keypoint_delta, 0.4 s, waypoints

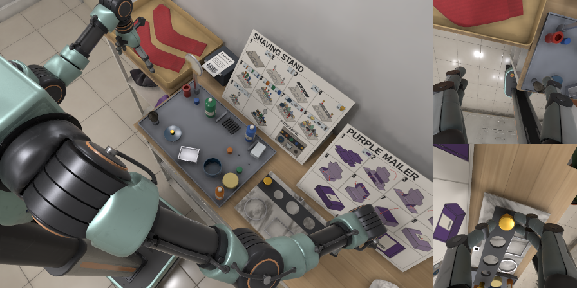R 337 930 116, 0 100 0, -42 0 -91, 31, tips 0 -24 145, 12 24 146, -12 24 147. L -292 843 722, 0 100 0, 79 0 -61, 126, tips 0 75 145, 12 -74 147, -12 -74 147. Base. Camera 1032, 0 91 41, 100 0 0

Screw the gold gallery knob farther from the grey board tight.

R499500500452500502548500497t500500500i500501500 L500500500500500500500500500 B500500500
